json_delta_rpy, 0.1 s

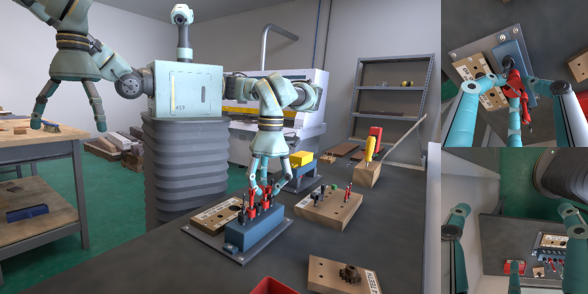R 380 -357 273, 0 0 -100, 0 100 0, 142, tips 0 -82 147, 71 41 147, -71 41 147. L 540 46 115, 1 0 -100, 83 55 1, 28, tips 0 21 145, 19 -11 146, -19 -11 146. Base. Camera 994 -314 345, -87 44 -22, 44 90 3

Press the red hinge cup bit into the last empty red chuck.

{"right": {"position": {"x": 0.4, "y": -0.1, "z": -0.2}}, "left": {"position": {"x": 0.2, "y": -0.1, "z": 3.4}, "grip": 0.17, "thumb": {"thumb_x": 0.0, "thumb_y": 6.6, "thumb_z": 2.5}, "index": {"index_x": 9.1, "index_y": -5.5, "index_z": 4.1}, "middle": {"middle_x": -9.1, "middle_y": -5.5, "middle_z": 4.1}}}
